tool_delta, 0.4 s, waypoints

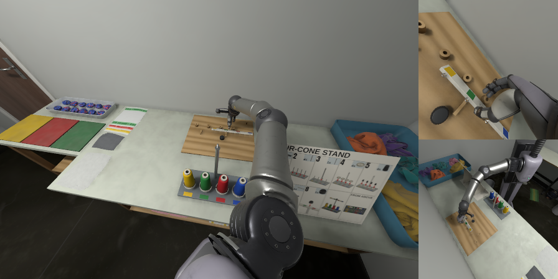R 123 589 633, -4 97 -25, 16 26 95, 31, tips 13 18 105, 20 61 106, 5 61 105, -9 34 55. Base. Head -45 49. Camera 657, 0 75 66, 100 0 0

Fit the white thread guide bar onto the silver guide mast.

R500514542500500501499t500500500i500500500m500500500r500500499 B500500500
